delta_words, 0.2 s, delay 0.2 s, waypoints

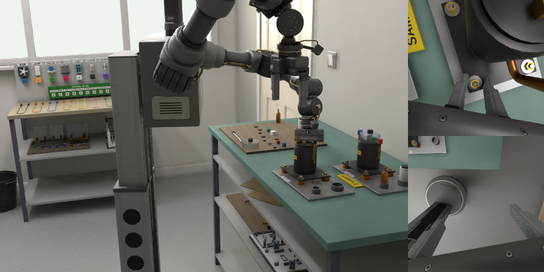R 228 273 1292, 0 100 0, 47 0 -88, 110. L 392 616 1757, -7 94 -34, -97 0 22, 27. Base. Camera 666, -1 28 96, 100 3 0

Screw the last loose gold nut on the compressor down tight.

R near 2 tipaway 0 L right 1 up 1 near 1 ccw 2 close 17 B500500500
